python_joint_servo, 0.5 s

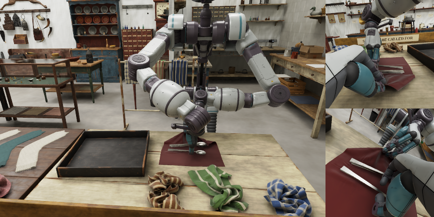R joints 86 22 -98 69 107 -94 -130, 634 -76 816, -1 0 -100, -100 5 1, 12, tips 24 35 133, 26 81 135, 8 55 93. L joints 51 30 -94 123 -29 -85 120, 475 -98 841, 43 -42 -80, -90 -28 -34, 0, tips 20 -49 154, 30 -63 155, 6 -61 155. Torso joints 534. Base. Camera 1575 -107 1402, -93 -11 -36, -11 99 -2
right.servo_j([1.496, 0.383, -1.707, 1.212, 1.873, -1.643, -2.277])
right.gripper.move(0.012)
right.move_thumb(0.024, 0.035, 0.133)
right.move_index(0.026, 0.081, 0.135)
right.move_middle(0.008, 0.055, 0.093)
left.servo_j([0.891, 0.528, -1.638, 2.145, -0.514, -1.476, 2.101])
left.gripper.move(0.000)
left.move_thumb(0.020, -0.049, 0.154)
left.move_index(0.030, -0.063, 0.155)
left.move_middle(0.006, -0.061, 0.155)
torso.move(0.534)
base.move(0.000, 0.000, 0.000)

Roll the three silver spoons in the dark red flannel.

right.servo_j([1.480, 0.396, -1.695, 1.222, 1.880, -1.614, -2.225])
right.gripper.move(0.013)
left.move_thumb(0.023, -0.063, 0.149)
left.move_index(0.029, -0.052, 0.151)
left.move_middle(0.006, -0.056, 0.153)
